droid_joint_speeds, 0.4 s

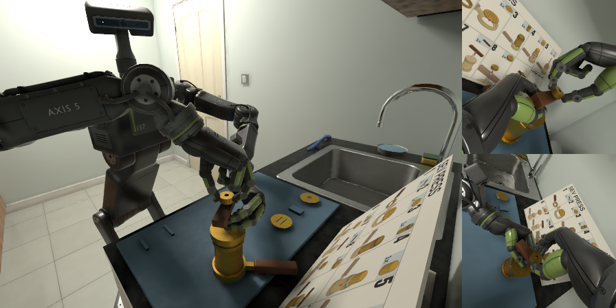R joints 95 53 -83 96 89 -64 8, 550 -203 200, 0 0 -100, 81 59 0, 19, tips 15 29 124, 24 64 125, 6 64 124, -10 43 56, -22 42 51. L joints 75 11 -99 77 -46 -15 -149, 553 -202 143, -8 -99 -15, -100 8 -1, 6, tips 15 -34 124, 23 -54 125, 6 -55 125, -11 -43 56, -22 -41 51. Torso joints 474. Base. Camera 743 -488 420, -49 79 -37, 85 52 -3

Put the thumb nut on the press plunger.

[0.15, -0.28, -0.18, 0.30, -0.95, -0.82, 2.33, 0.95, 0.000, 0.000, 0.000, 0.000, 0.000, 0.000, 0.000, 0.000, 0.000, 0.000, 0.000, 0.000, 0.000, 0.000, 0.000, 0.00, 0.00, 0.00, 0.00, 0.00, 0.00, 0.00, 1.00, 0.000, 0.000, 0.000, 0.000, 0.000, 0.000, 0.000, 0.000, 0.000, 0.000, 0.000, 0.000, 0.000, 0.000, 0.000, 0.000, 0.000, 0.000, 0.000]
